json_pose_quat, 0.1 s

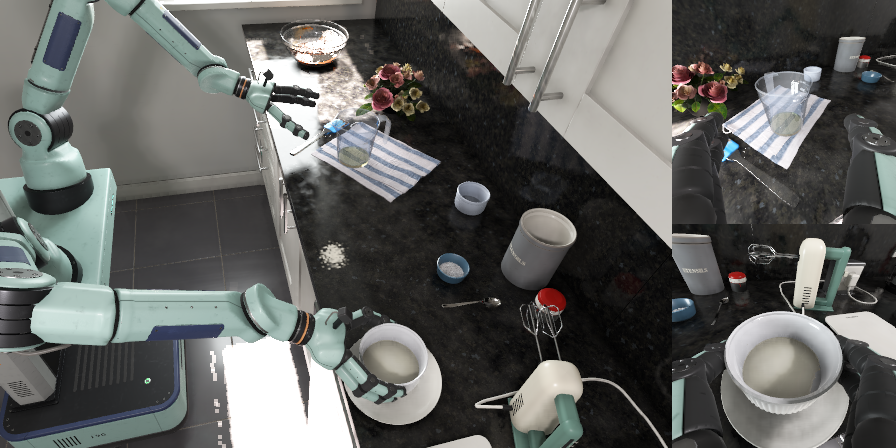R 767 -589 75, 87 -27 -42, -29 -96 0, 118, tips 0 -71 177, 15 71 179, -15 68 178. L 763 158 139, 88 -32 -34, -34 -94 0, 152, tips 0 92 177, 15 -90 178, -15 -90 178. Camera 497 -1004 913, 22 67 -71, 97 -25 6
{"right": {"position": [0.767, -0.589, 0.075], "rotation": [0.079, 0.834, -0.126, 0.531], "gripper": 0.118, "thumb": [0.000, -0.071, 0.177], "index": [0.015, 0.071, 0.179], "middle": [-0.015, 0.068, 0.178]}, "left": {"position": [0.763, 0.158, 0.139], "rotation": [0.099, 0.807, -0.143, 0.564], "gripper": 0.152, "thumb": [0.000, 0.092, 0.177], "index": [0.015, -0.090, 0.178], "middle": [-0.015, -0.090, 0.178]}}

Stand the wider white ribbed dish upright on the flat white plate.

{"right": {"position": [0.766, -0.589, 0.063], "gripper": 0.103, "thumb": [0.000, -0.039, 0.177], "index": [0.015, 0.047, 0.180], "middle": [-0.015, 0.040, 0.178]}}
